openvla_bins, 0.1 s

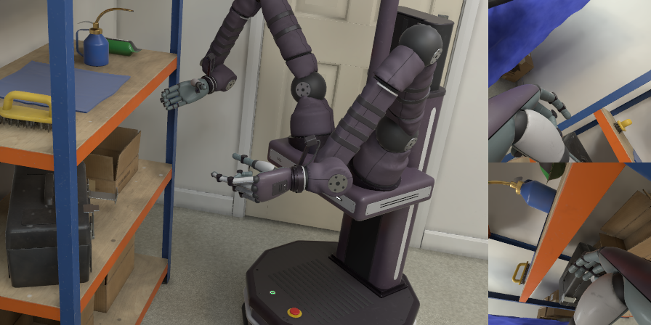R -191 -226 2064, -4 28 -96, -97 21 11, 114, tips 15 -24 137, 21 109 141, 4 109 141, -13 110 136, -28 111 118. L -37 8 1501, -87 -27 42, 50 -43 75, 54, tips 15 7 143, 15 -90 141, 7 -35 80, -9 -32 71, -22 -32 63. Camera 1054, 9 -90 -43

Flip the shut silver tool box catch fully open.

128 128 128 128 128 128 255 128 128 128 128 128 128 128 128 128 128 128 128 128 128 128 112 132 142 110 129 118 110 128 126 128 128 131 128 128 128 128 128 128 128 128 128 128
